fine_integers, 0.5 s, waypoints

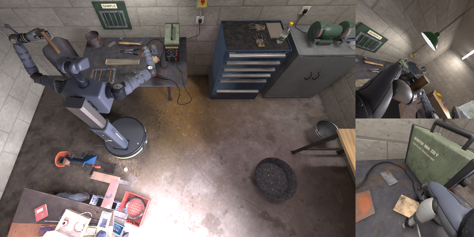R 748 -325 890, 22 22 -95, 71 -70 0, 64, tips 18 -4 125, 16 106 123, 6 43 73, -10 39 63, -21 38 58. L 331 313 1420, -29 -96 0, -96 29 0, 21, tips 15 -28 124, 20 -65 125, 4 -65 126, -14 -64 122, -28 -60 109. Base. Camera -596 -772 2280, 41 6 -91, 12 -99 -1
74822,-32465,88969,-27561,-11577,-4370,6372,1775,-419,12536,1611,10635,12350,615,4271,7269,-991,3875,6329,-2113,3786,5765,33086,31343,141987,9907,-13321,9871,2143,1467,-2830,12419,2028,-6472,12540,352,-6473,12551,-1419,-6449,12195,-2769,-6025,10898,0,0,0

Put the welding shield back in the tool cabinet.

75273,-32741,87432,-27561,-11575,-4375,6746,1533,-837,12408,1559,10302,12462,598,4390,7429,-991,3964,6491,-2117,3872,5881,33029,31299,142067,9915,-13320,9862,638,1929,-6423,10825,2002,-4379,11754,474,-5561,12174,-1291,-5968,12057,-2774,-6027,10900,-1,0,-1
